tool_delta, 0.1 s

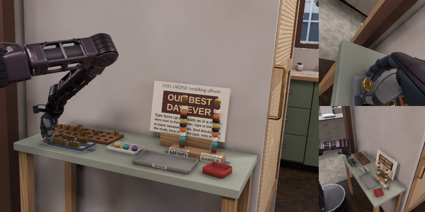R -404 430 1341, 0 100 0, -55 0 84, 27, tips 13 19 104, 20 59 106, 5 59 105, -8 34 55, -18 33 50. Base. Camera 462, 1 21 98, 100 -5 0

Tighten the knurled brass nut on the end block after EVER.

R499500501500500501499t500500500i500500500m500500500r500500500l500500500 B500500500
